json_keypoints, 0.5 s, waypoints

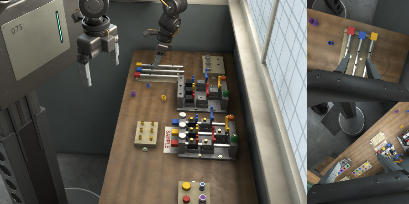R 312 42 406, 0 0 -100, 0 100 0, 110. L 140 607 70, -23 -12 -96, -47 88 0, 47. Base. Camera 875 -577 964, -42 65 -63, 84 54 0
{"right": {"points": [311.7, 42.2, 525.6, 312.2, -22.5, 405.4, 311.9, 107.5, 405.8]}, "left": {"points": [168.4, 621.2, 186.2, 124.4, 636.1, 70.5, 156.0, 576.9, 70.3]}, "base": [0.0, 0.0, 0.000]}

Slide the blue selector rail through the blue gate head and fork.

{"right": {"points": [311.3, 41.8, 525.7, 311.8, -22.9, 405.5, 311.4, 107.1, 405.9]}, "left": {"points": [169.7, 622.9, 147.0, 131.0, 628.2, 31.3, 152.4, 588.2, 31.2]}}
